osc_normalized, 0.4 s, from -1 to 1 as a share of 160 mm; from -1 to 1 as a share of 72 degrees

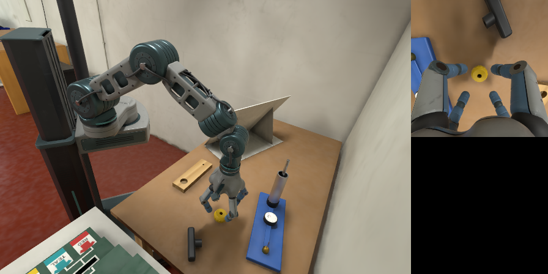R 318 -469 805, 0 0 -100, 10 99 0, 74, tips 0 -47 157, 46 0 157, 0 46 157, -47 0 157. Base. Camera 34 -854 1372, 38 75 -54, 91 -41 8

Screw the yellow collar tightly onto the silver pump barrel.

[0.002, 0.003, -0.077, 0.000, 0.000, 0.000, 0.18, 0.000, 0.040, -0.006, -0.060, 0.000, -0.007, 0.000, -0.059, -0.007, 0.060, 0.000, -0.007, 0.000, 0.000, 0.000]
